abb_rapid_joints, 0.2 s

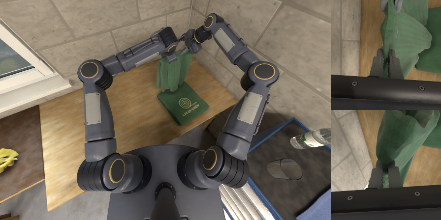R joints 21 61 63 50 -45 70 -105, 693 -127 1120, 28 53 -80, -76 -39 -53, 8. L joints 0 69 70 68 -103 77 -5, 656 -52 1118, 60 -8 -80, -76 -39 -53, 7. Torso joints 589. Base. Head -2 61. Camera 40 -4 1584, 48 -2 -88, -4 -100 0
T_ROB_R: MoveAbsJ [20.6,61.3,63.3,49.5,-45.3,70.3,-105.0], vmax, fine, tool0;
T_ROB_R: g_MoveTo 7.6;
T_ROB_L: MoveAbsJ [-0.5,69.1,69.7,68.0,-102.6,76.7,-4.6], vmax, fine, tool0;
T_ROB_L: g_MoveTo 7.1;
Set_torso [588.6];
Set_base [0.0,0.0,0.0];
Set_head [-2.4,60.9];

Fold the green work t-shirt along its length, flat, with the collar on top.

T_ROB_R: MoveAbsJ [14.6,62.1,62.1,39.4,-45.1,76.9,-106.4], vmax, fine, tool0;
T_ROB_R: g_MoveTo 5.8;
T_ROB_L: MoveAbsJ [-2.0,68.0,70.7,62.1,-99.2,78.0,-9.7], vmax, fine, tool0;
T_ROB_L: g_MoveTo 4.0;
Set_base [0.0,0.1,0.0];
Set_head [-2.5,60.9];
